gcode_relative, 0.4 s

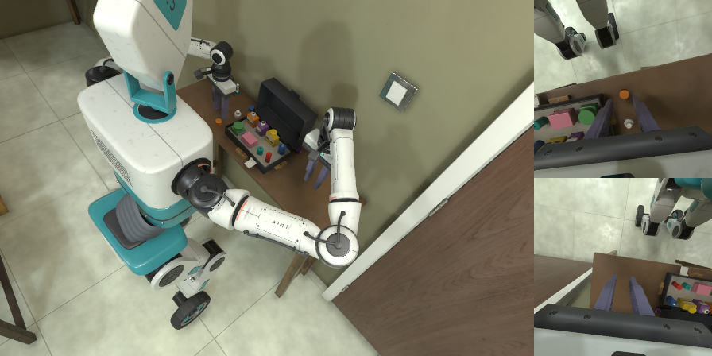R 368 -334 198, 0 0 -100, 4 100 0, 30. L 420 165 70, 0 -1 -100, 13 99 -1, 46. Base. Camera -204 -559 980, 48 33 -81, 71 -69 14

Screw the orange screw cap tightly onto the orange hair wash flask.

T2 G91 G1 X-1.5 Y3.8 Z-25.6 A-0.1 B-0.3 C2.0 S45.7
